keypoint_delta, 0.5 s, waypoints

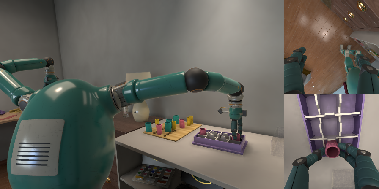R 450 336 810, 2 100 2, 65 -3 76, 29, tips 0 -23 145, 12 23 146, -12 23 146. L -642 104 1173, 0 100 0, 99 0 -17, 126, tips 0 75 145, 12 -74 147, -12 -74 147. Base. Camera 404, -1 12 99, 100 7 0

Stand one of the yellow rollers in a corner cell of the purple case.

R501500501491500491505500507t500494500i500505500m500505500 L500500500 B500500500
